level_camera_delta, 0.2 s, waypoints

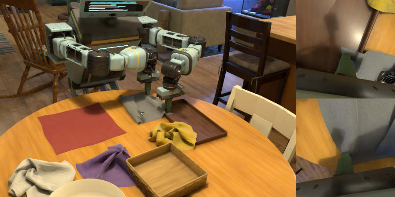R 31 704 1402, 1 100 0, -86 1 -50, 0. L 129 699 1218, 0 100 -1, -86 0 -50, 0. Base. Camera 717, 2 47 88, 100 -5 0

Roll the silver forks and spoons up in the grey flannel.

R501502500500500500530 L501503501500500501528 B500500500
